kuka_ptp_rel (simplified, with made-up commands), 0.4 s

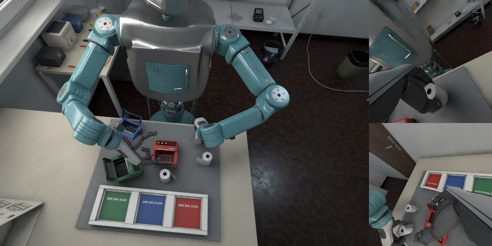R joints 73 23 -48 85 90 -82 72, 513 1 204, -56 71 -42, 75 21 -63, 55, tips 15 0 124, 15 94 125, 6 44 74. L joints 81 41 -81 102 113 -96 -98, 371 170 62, -1 0 -100, 94 34 0, 35, tips 15 -19 124, 22 -70 126, 4 -70 126. Torso joints 271. Base. Camera 789 96 830, -52 0 -85, -7 100 4

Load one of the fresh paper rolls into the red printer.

R: PTP_REL {A1 0.05, A2 0.03, A3 0.03, A4 0.10, A5 0.02, A6 -0.04, A7 0.08}
R: GRIP(54.4)
L: PTP_REL {A1 8.03, A2 -2.17, A3 2.14, A4 5.45, A5 -2.61, A6 5.12, A7 12.14}
L: GRIP(20.1)
L: SET_thumb({thumb_x -0.3, thumb_y -1.7, thumb_z -0.4})
L: SET_index({index_x -0.6, index_y 1.7, index_z -1.3})
L: SET_middle({middle_x -0.1, middle_y 2.7, middle_z -1.3})
